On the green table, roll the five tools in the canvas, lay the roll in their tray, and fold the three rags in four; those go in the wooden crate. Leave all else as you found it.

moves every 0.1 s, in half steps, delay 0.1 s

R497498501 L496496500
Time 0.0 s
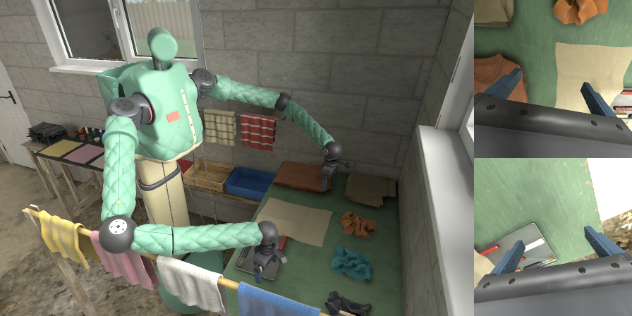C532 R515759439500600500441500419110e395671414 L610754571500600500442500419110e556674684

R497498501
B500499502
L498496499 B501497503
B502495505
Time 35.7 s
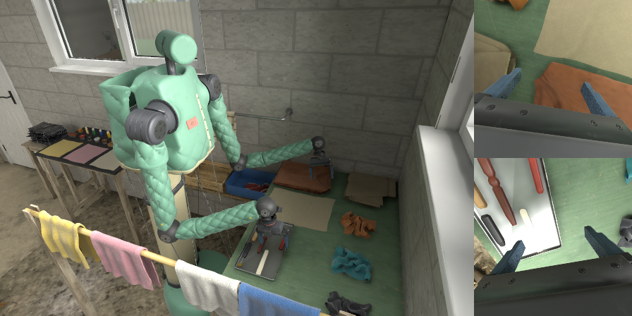C532 R526767481517598492590481462110e401760501 L613773610511591459408525529110e485754639

R449486513e459498509
R457488510499498497500e466498507
R465488507
R473490506
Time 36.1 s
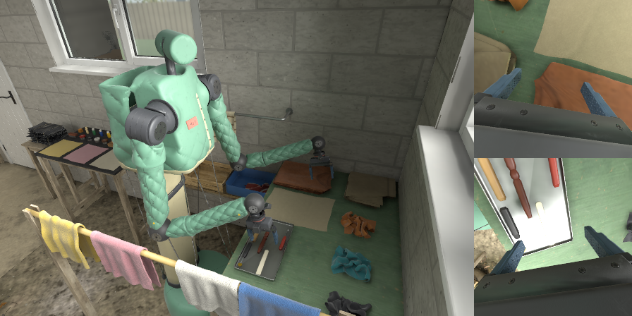C532 R515765484519598492590480462110e390760504 L613773610511591459408525529110e485754639

R481492505
R487496501
R494498499
hold
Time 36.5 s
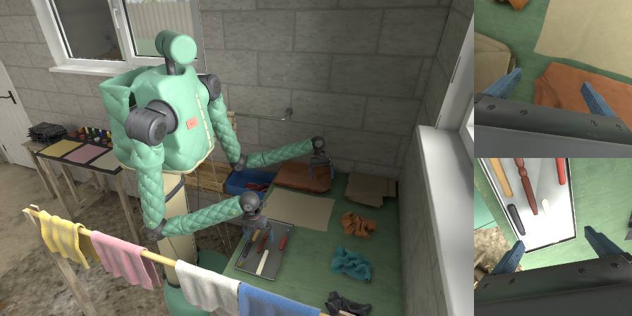C532 R511763485519598492590479462110e386759504 L613773610511591459408525529110e485754639

hold
R499502497502500501460
R501528492504502506460
R506556485505502513460
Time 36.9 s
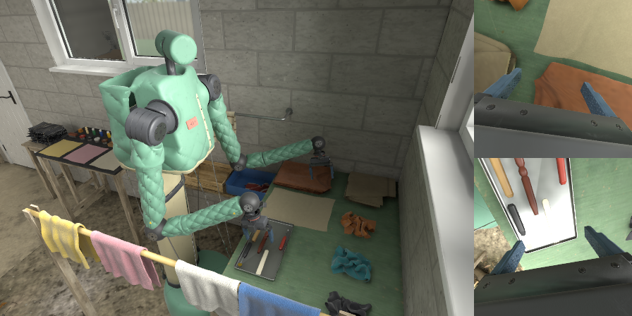C532 R512766484517598493590481462093e386759504 L613773610511591459408525529110e485754639

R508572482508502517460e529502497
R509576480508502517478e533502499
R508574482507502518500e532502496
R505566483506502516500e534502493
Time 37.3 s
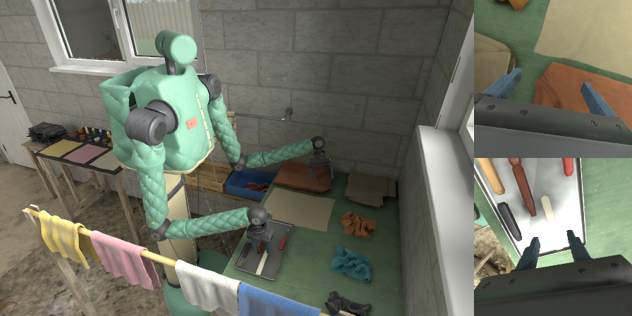C532 R514782480504600498591495460050e391760503 L613773610511591460408524529110e485754639

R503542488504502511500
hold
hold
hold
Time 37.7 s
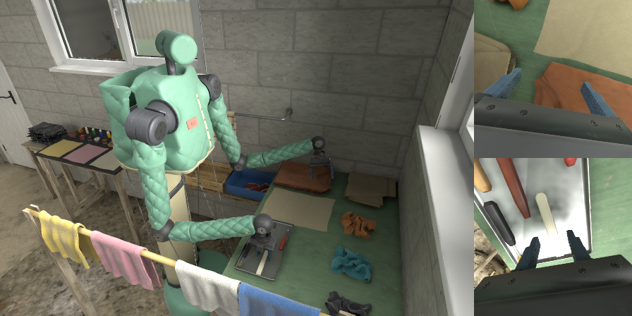C532 R514787479500600500591500459050e394760503 L613773610511591459408525529110e485754639

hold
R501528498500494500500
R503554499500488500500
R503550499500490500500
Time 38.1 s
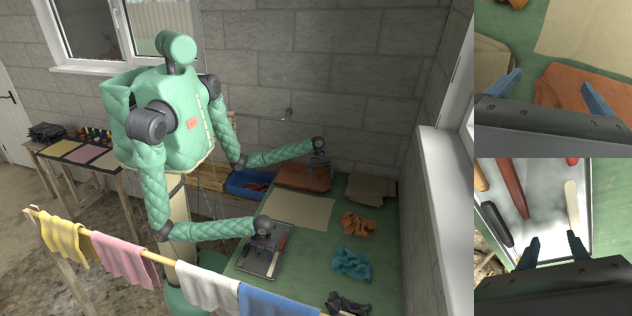C532 R515791479499600500592501461050e393760502 L613773610511591459408525529110e485754639

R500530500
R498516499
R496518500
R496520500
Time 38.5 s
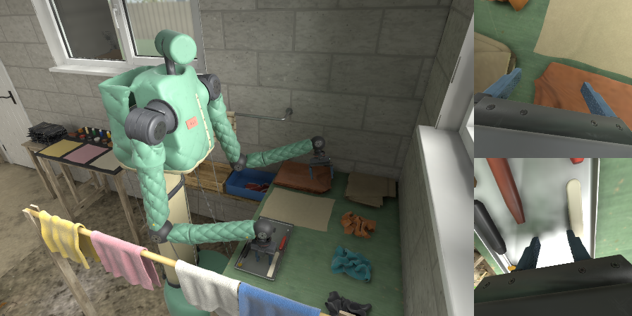C532 R515795479501600499593498464049e392760500 L613773610511591459408525529110e485754639

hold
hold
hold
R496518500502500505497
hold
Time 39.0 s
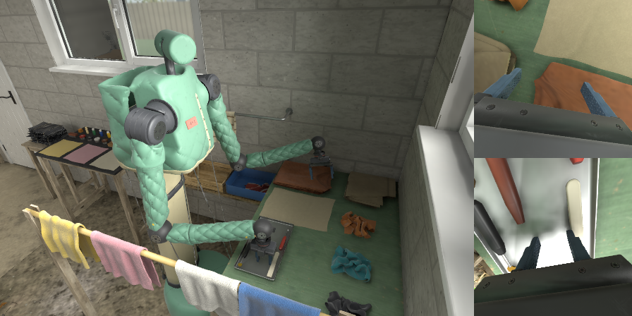C532 R516795479502600499593497464049e392760500 L613773610511591459408525529110e485754639

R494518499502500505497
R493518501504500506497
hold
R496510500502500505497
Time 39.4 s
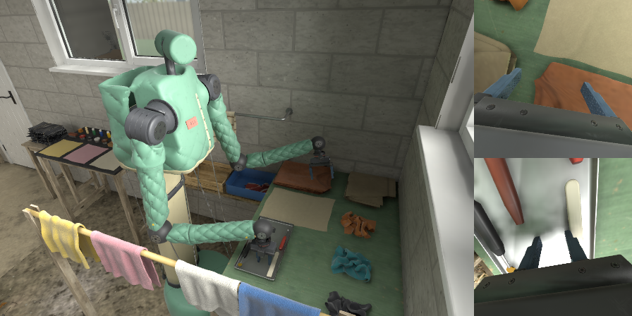C532 R516796479502600499593498464043e391760500 L613773610511591459408524529110e485754639

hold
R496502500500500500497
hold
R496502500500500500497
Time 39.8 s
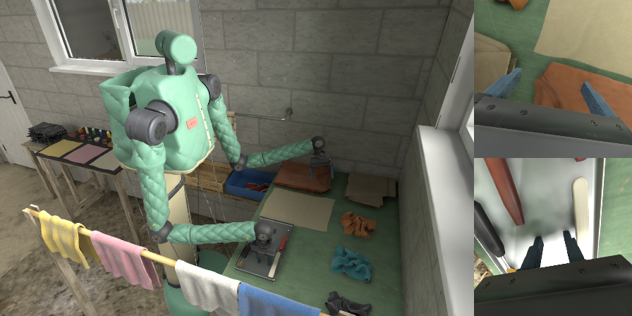C532 R515797479500600500593500464037e392760500 L613773610511591459408525529110e485754639

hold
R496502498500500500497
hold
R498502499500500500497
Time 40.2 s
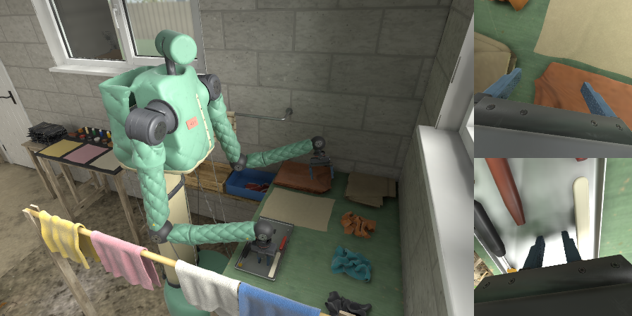C532 R515797479500600500593500464032e392760500 L613773610511591459408525529110e485754639

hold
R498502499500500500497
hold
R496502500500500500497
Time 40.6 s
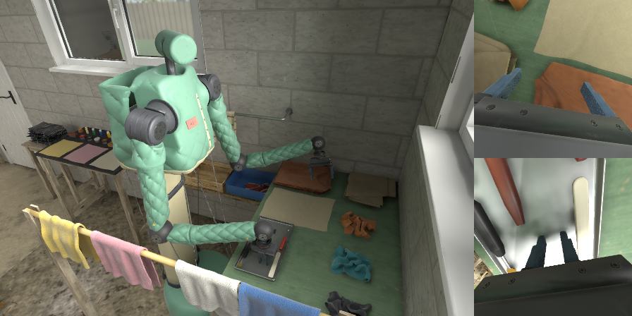C532 R515797479500600500593500464027e392760500 L613773610511591459408525529110e485754639

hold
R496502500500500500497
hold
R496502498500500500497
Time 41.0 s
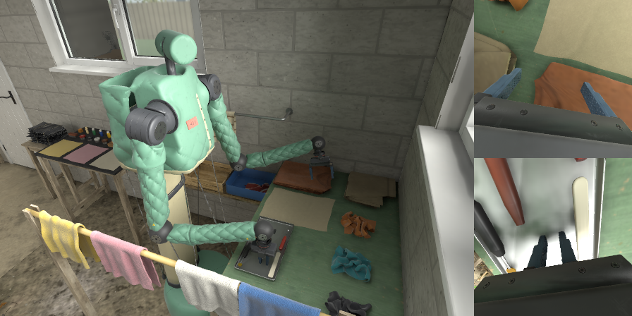C532 R515797479500600500593500464022e392760500 L613773610511591459408525529110e485754639

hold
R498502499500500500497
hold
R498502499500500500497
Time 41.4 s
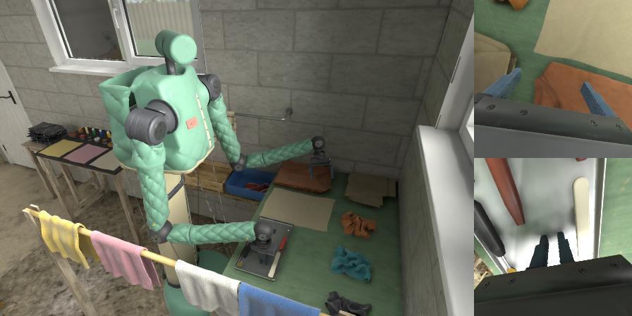C532 R515797479500600500593500464017e392760500 L613773610511591459408525529110e485754639

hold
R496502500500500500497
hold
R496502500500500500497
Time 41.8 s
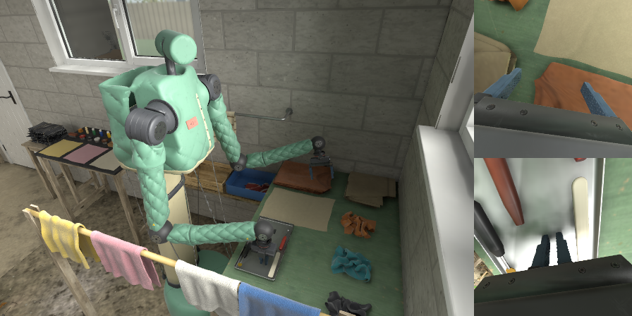C532 R515797479500600500593500464012e392760500 L613773610511591459408525529110e485754639

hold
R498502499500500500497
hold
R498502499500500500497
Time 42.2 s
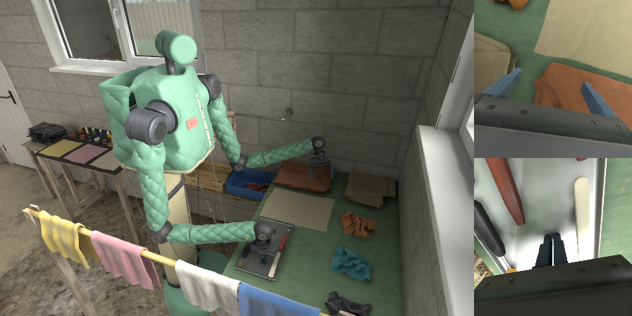C532 R515797479500600500593500464005e392760500 L613773610511591459408525529110e485754639

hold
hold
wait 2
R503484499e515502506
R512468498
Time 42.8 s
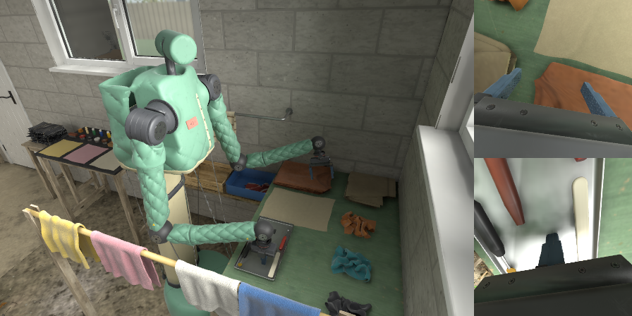C532 R515797479500600500593500464000e392760500 L613773610511591459408525529110e485754639

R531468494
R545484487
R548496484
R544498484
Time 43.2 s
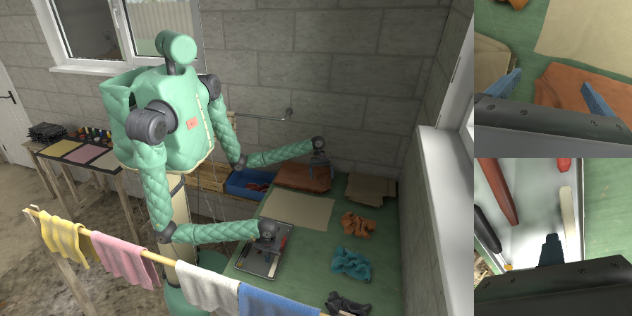C532 R523793477500600500593500464000e401760498 L613773610511591459408525529110e485754639

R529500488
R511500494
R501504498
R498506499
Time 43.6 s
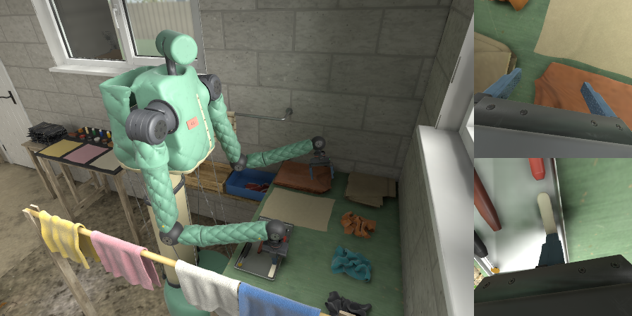C532 R528794476500600500593500464000e405760497 L613773610511591460408524529110e485754639

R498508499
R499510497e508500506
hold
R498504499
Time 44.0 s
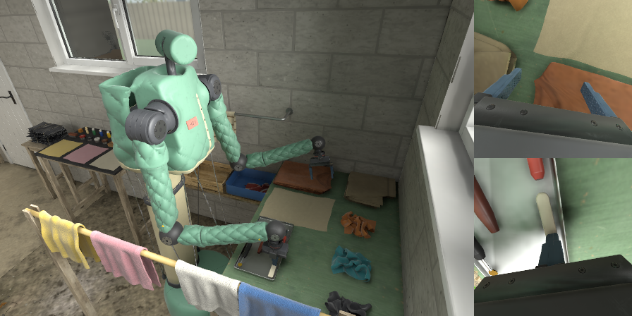C532 R528795475500600500593500465000e405760498 L613773610511591459408525529110e485754639

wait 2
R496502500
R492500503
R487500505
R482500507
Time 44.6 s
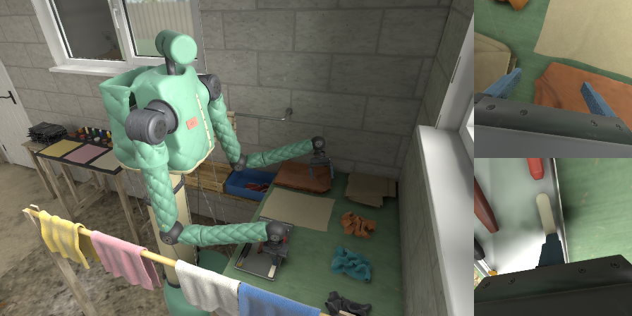C532 R528795476500600500593500465000e404760498 L613773610511591459408524529110e485754639

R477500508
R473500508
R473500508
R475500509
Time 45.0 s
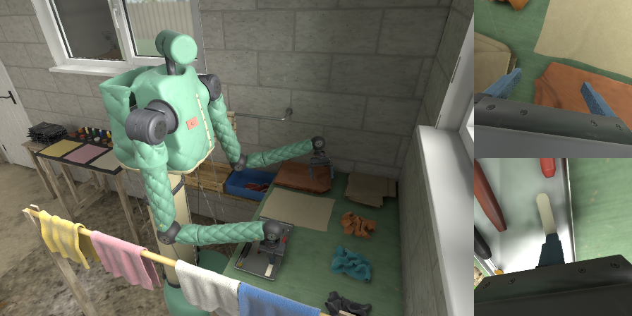C532 R524795477500600500593500464000e401760499 L613773610511591459408525529110e485754639

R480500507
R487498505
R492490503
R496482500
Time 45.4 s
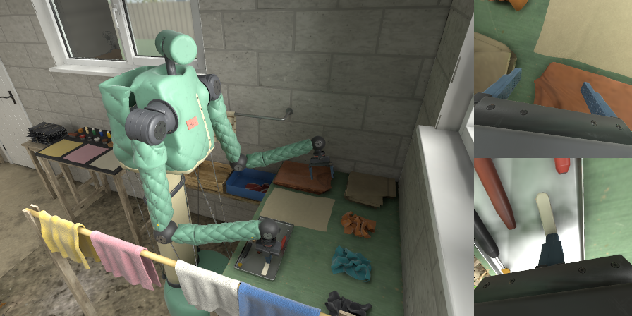C532 R520795479500600500593500464000e397760500 L613773610511591459408525529110e485754639

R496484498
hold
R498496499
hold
